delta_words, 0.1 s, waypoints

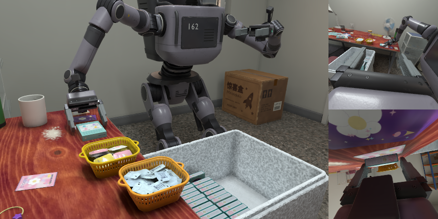R -244 327 774, 40 59 -71, 88 -1 48, 94. L 361 53 1151, -81 7 -59, -59 4 81, 94. Camera 1051, 0 33 94, 100 -1 0

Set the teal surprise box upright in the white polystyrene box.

R right 0 tipaway 0 L right 0
